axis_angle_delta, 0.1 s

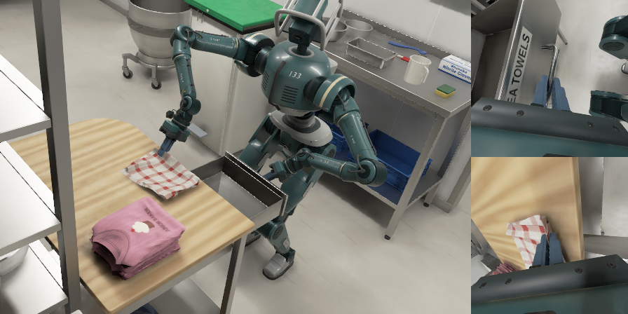R 574 -129 825, 57 1 -82, -82 1 -57, 3. L 256 112 709, 53 -51 -68, -79 -1 -61, 10. Base. Camera 1490 1016 1892, -62 -53 -58, -72 68 14

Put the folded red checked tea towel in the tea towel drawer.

right position: -0.1 0.0 0.1; rotation: 0.12 -0.99 -0.12 0.1; gripper: 0.0
left position: -0.7 0.0 0.5; rotation: -0.57 0.64 -0.51 0.8; gripper: 0.7
base: 0.0 0.0 0.0
